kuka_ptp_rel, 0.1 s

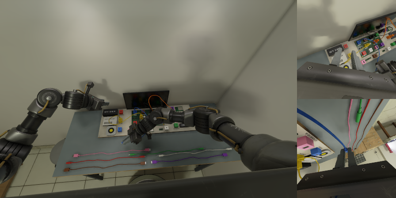R joints 48 7 -93 68 -36 8 -135, 392 117 77, -22 74 -64, -97 -12 20, 10. L joints 34 36 -31 103 -70 -38 77, 580 218 241, 50 -36 -79, -58 -81 0, 30. Torso joints 917. Base. Head -5 52. Camera 125 -7 826, 61 -5 -79, -9 -100 0

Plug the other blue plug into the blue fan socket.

R: PTP_REL {A1 -0.02, A2 -0.67, A3 2.32, A4 -0.78, A5 -3.44, A6 -0.71, A7 8.10}
R: GRIP(0.0)
